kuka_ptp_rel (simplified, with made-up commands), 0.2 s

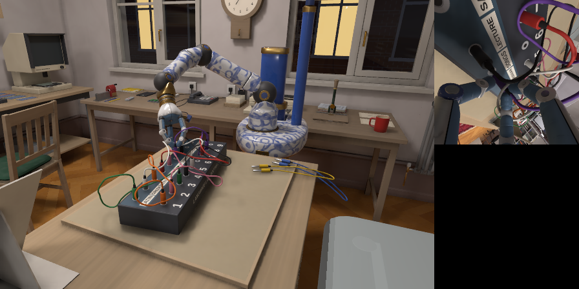R joints 81 58 71 92 -20 43 -59, 590 -202 123, 53 42 -73, 57 45 68, 16, tips 0 -27 146, 10 6 146, -9 5 146. Torso joints 506. Base. Camera 1405 236 478, -88 -31 -36, -33 94 1

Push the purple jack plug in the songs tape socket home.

PTP_REL {A1 -0.01, A2 -0.02, A3 0.01, A4 -0.04, A5 0.02, A6 0.05, A7 0.01}
GRIP(0.4)
SET_index({index_x -4.2, index_y -2.2, index_z -1.6})
SET_middle({middle_x 7.5, middle_y -4.4, middle_z -2.8})
